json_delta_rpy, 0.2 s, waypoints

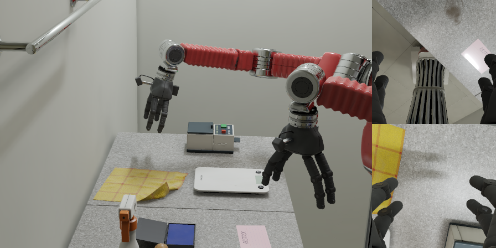R 340 -769 1000, 20 -14 -97, -57 -82 0, 93, tips 18 -54 147, 18 54 146, -18 55 147, -18 -54 147. L 549 -26 1089, 0 0 -100, 0 -100 0, 126, tips 18 74 147, 18 -74 147, -18 -74 147, -18 74 147. Camera 1556 706 1656, -64 -69 -33, -74 67 2

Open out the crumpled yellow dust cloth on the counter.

{"right": {"position": {"x": 4.9, "y": 5.8, "z": -1.3}, "rotation": {"roll": 0.2, "pitch": -0.1, "yaw": 0.1}, "grip": 0.73, "thumb": {"thumb_x": 0.0, "thumb_y": 0.9, "thumb_z": 0.0}, "index": {"index_x": 0.0, "index_y": -0.8, "index_z": 0.0}, "middle": {"middle_x": 0.0, "middle_y": -0.3, "middle_z": 0.2}, "ring": {"ring_x": 0.0, "ring_y": 0.5, "ring_z": -0.3}}, "left": {"position": {"x": 0.1, "y": 0.0, "z": 0.0}}}
